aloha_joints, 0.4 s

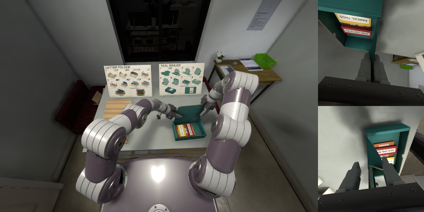R joints 24 50 5 86 15 49 -133, 480 -325 181, -6 24 -97, -99 -14 2, 50. L joints -25 38 71 28 74 46 -121, 470 -172 142, 0 -77 -64, 100 1 0, 9. Torso joints 847. Base. Camera 18 -5 865, 60 -2 -80, -4 -100 0
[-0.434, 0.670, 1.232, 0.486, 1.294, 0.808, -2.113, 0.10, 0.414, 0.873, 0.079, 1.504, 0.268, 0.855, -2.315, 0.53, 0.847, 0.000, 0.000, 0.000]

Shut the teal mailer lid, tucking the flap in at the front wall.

[-0.435, 0.671, 1.233, 0.485, 1.296, 0.808, -2.115, 0.00, 0.462, 0.840, 0.071, 1.500, 0.237, 0.806, -2.308, 0.53, 0.847, 0.000, 0.000, 0.000]
